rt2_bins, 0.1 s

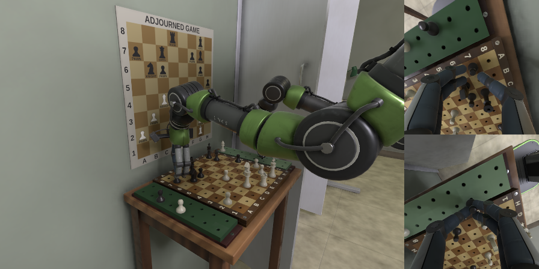R 523 -192 40, -11 2 -99, -92 38 11, 1, tips 0 -9 144, 12 10 146, -12 8 145. L 670 104 35, -2 6 -100, 84 -54 -5, 19, tips 0 19 145, 12 -18 146, -12 -16 146. Base. Camera 263 560 327, 55 -79 -28, -82 -57 0

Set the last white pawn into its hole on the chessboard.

0 136 136 134 128 128 128 255 128 128 128 128 127 128 128 128 128 123 134 136 130 128 122 219 128 128 128 128 128 128 128 128 128 128 128 128
